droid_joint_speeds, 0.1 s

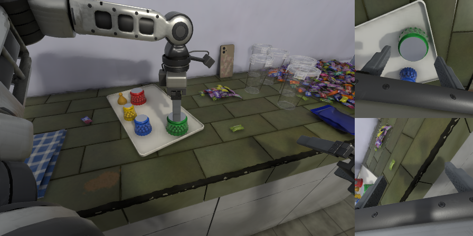R joints 67 57 -72 130 43 -49 -96, 471 -87 79, 66 53 -53, 22 -81 -55, 110. L joints 129 52 -127 102 111 -81 166, 438 275 87, 0 0 -100, -82 -57 0, 83. Torso joints 239. Base. Head 34 38. Camera 111 49 356, 65 45 -61, 57 -83 0

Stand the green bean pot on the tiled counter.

[0.45, -0.45, -0.62, 0.10, -0.56, 0.49, -0.71, 0.00, 0.01, 0.00, 0.00, 0.00, 0.01, -0.01, 0.00, 0.25, -0.003, 0.000, 0.000, 0.00, 0.00, 0.00]
